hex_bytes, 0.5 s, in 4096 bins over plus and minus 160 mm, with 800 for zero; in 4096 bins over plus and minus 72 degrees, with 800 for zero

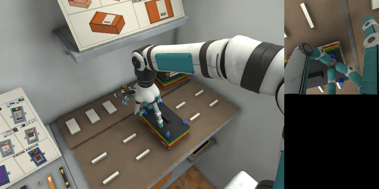R 8 545 460, 0 100 0, 58 0 82, 18, tips 0 -17 132, 94 -30 143, 10 14 133, -10 14 132, -93 -30 143. Base. Camera 648, -1 70 71, 100 1 0

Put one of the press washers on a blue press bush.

7FD8028577FF7FD80EDE98007BB82280080080082983281E7D883281B800800800800800800
